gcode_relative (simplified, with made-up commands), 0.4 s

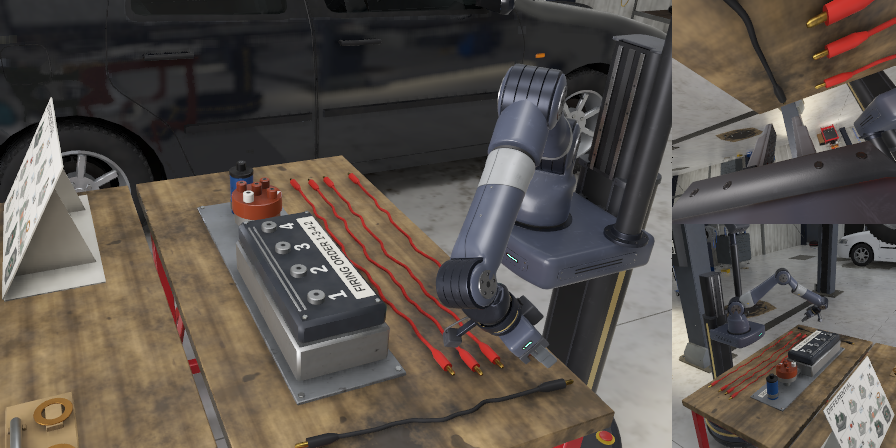R 352 397 91, -70 7 -71, -11 -99 1, 26. Base. Camera 1002 1025 779, -36 -80 -49, -92 39 3

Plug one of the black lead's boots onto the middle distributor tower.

G91 G1 X5.0 Y-0.6 Z-11.0 A0.3 B0.8 C1.3 S26.0
